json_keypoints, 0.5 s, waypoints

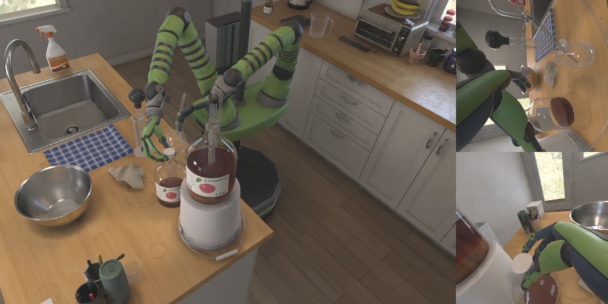R 360 -678 220, 72 14 -68, 18 -98 0, 33, tips 10 12 148, 34 57 145, 6 61 143. L 310 -502 215, 54 -54 -64, 71 71 0, 118, tips 15 35 137, 23 -120 138, 6 -120 138. Camera 1194 -1095 1125, -55 47 -69, 61 79 5
{"right": {"points": [273.6, -693.9, 301.6, 355.7, -651.7, 220.5, 365.2, -703.5, 220.2], "thumb": [10.3, 11.5, 147.7], "index": [34.2, 57.3, 144.8], "middle": [6.2, 61.2, 142.8]}, "left": {"points": [244.4, -436.7, 291.7, 358.5, -452.9, 215.0, 260.8, -550.4, 214.5], "thumb": [14.9, 35.1, 136.7], "index": [22.9, -120.4, 138.2], "middle": [6.0, -120.4, 137.7]}}

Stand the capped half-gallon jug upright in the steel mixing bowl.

{"right": {"points": [251.3, -724.7, 375.2, 339.3, -703.6, 294.4, 341.1, -740.0, 295.0], "thumb": [21.7, 44.2, 147.0], "index": [18.5, 28.6, 129.5], "middle": [5.5, 48.2, 137.8]}, "left": {"points": [244.4, -436.0, 292.1, 358.5, -452.3, 215.4, 260.7, -549.9, 215.1], "thumb": [14.9, 37.2, 135.8], "index": [22.8, -120.5, 138.1], "middle": [5.9, -120.5, 137.6]}}
